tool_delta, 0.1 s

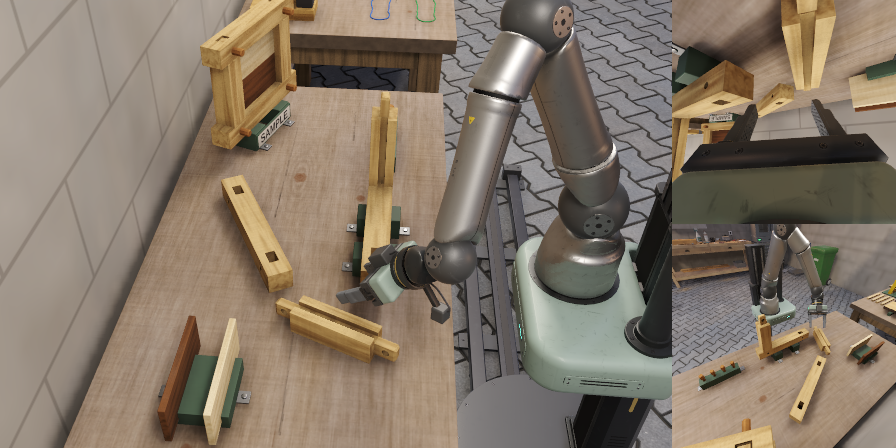R 41 883 886, -59 67 45, -58 3 -81, 74. Base. Camera 1006, 0 65 76, 100 0 0

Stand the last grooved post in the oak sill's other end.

R521526506490504494500 B500500500
